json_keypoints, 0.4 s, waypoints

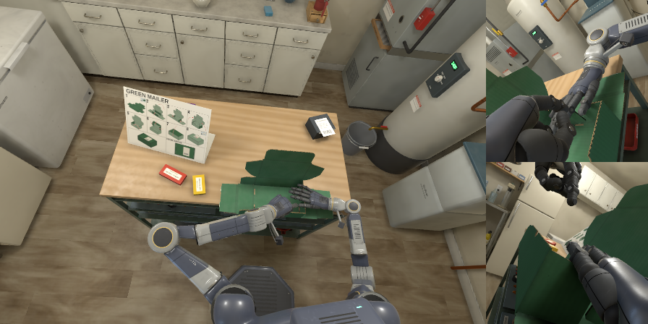R 496 -104 891, -2 64 -77, 28 74 61, 29, tips 55 104 75, 27 143 97, 4 154 102, -18 145 97, -43 128 76. L 430 11 1010, 16 -20 -97, -58 78 -25, 0, tips 33 -78 94, 29 -110 121, 5 -40 64, -10 -37 59, -22 -38 54. Base. Camera 158 255 1972, 45 -6 -89, 5 -99 9
{"right": {"points": [498.4, -180.6, 982.6, 489.2, -121.7, 875.6, 503.1, -85.4, 905.7], "thumb": [54.7, 104.3, 74.5], "index": [26.7, 143.4, 96.7], "middle": [4.4, 153.5, 101.7], "ring": [-18.1, 145.1, 97.1], "little": [-43.1, 127.8, 75.8]}, "left": {"points": [411.0, 35.5, 1126.3, 423.9, 19.2, 1007.7, 435.4, 3.7, 1012.8], "thumb": [33.1, -77.9, 94.4], "index": [29.0, -110.1, 121.3], "middle": [5.4, -40.2, 64.3], "ring": [-9.7, -37.4, 58.9], "little": [-22.2, -37.7, 54.1]}, "base": [0.0, 0.0, 0.000]}

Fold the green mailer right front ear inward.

{"right": {"points": [500.3, -178.8, 973.5, 487.1, -121.1, 866.0, 502.6, -83.1, 896.7], "thumb": [58.0, 102.1, 76.6], "index": [27.1, 143.8, 96.6], "middle": [4.3, 153.5, 101.7], "ring": [-17.1, 145.1, 97.1], "little": [-43.7, 120.0, 86.1]}, "left": {"points": [485.8, 17.4, 1144.7, 512.9, -13.1, 1031.4, 524.8, -26.8, 1039.8], "thumb": [33.5, -77.9, 94.2], "index": [28.6, -109.7, 121.2], "middle": [5.4, -40.3, 64.2], "ring": [-9.5, -37.6, 59.6], "little": [-22.1, -37.8, 54.0]}, "base": [0.0, 0.1, 0.000]}
